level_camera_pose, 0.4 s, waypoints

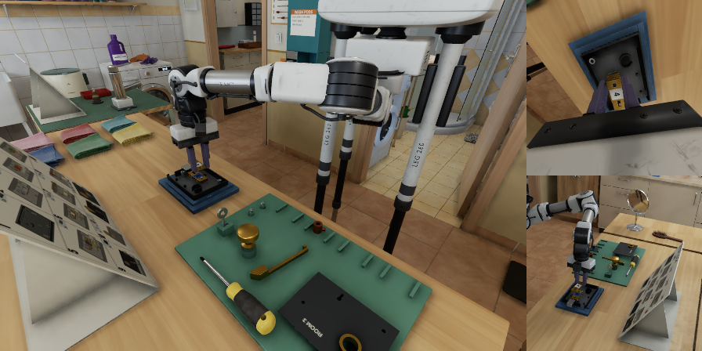R -176 356 633, 1 100 -1, -79 0 -61, 26. Base. Camera 435, 0 52 85, 100 1 0
R456589408501600499421500439026 B500500500

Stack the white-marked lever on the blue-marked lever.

R455594409500600499428500431000
